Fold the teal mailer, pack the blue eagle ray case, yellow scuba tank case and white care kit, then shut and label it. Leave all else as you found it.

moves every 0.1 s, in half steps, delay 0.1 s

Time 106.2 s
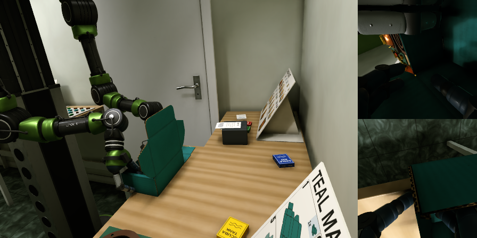C518 R449608405529596499545488589006t500488644i512511645m488512646e355542415 L469593406488542410551580531035t500527645i512475646m488475646e404541508

R490502503 L504498498
R490502503
R490502503m500495498 L505498497
R492502502
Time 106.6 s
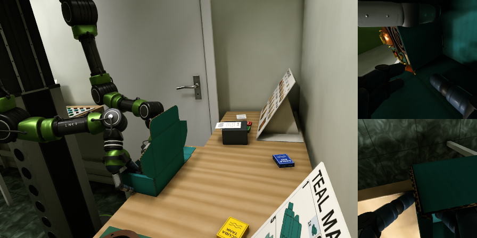C518 R448608405529596499545488589006t500488644i512512645m488511646e354542415 L470592405488542410551580531034t500526645i512475646m488475646e405541508

L502500499
hold
hold
Rt500503499 Lt500500501
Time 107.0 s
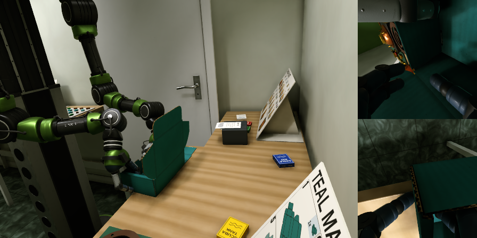C518 R448608405529596499545487589006t500488644i512512645m488511646e354542415 L470593405488542410551581531034t500526645i512475646m488475646e405541508

hold
Rt500505498i500500501m500494497 L498498505502500499500t500498500i500503500m500503500
Rt500511495i500494498m500488495 L489498523513498498500t500497499
Rt500519491i500488496m500483492 L479500544523496497500t500493498i500506499m500506499
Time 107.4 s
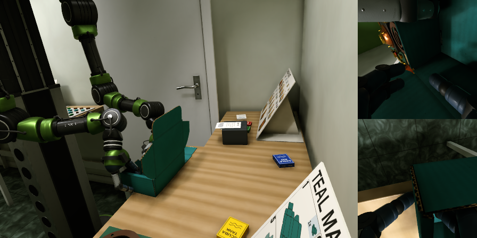C518 R448608405529596499545487589006t500488644i512512645m488511645e354542415 L470593406488543410551580531031t500524645i512476646m488476646e405541508

R498502501t500519490i500487495m500483492 L474504560534494497500t500488496i500509498m500509498
R502500499t500518491m500483492 L476508565539492499500t500490497
R505500497m500482492 L483516566543490497500t500502502i500499501m500499501
R509500496 L491522563545488496500t500501501i500501500m500501500
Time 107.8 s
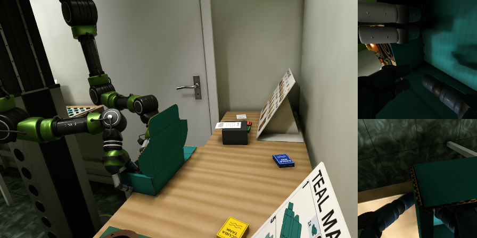C518 R447608405529596499545488589004t500490643i512511645m488511645e354542415 L467594416492560420550572548012t500514642i512484645m488484645e401542511

R511500495 L495530558544488494500t500505502i500498501m500498501
R509500496 L499530552541488493500t500499500i500502500m500502500
R505502497 L500522536529492495500t500501501i500499501m500499501
Lt500497500i500501500m500502500
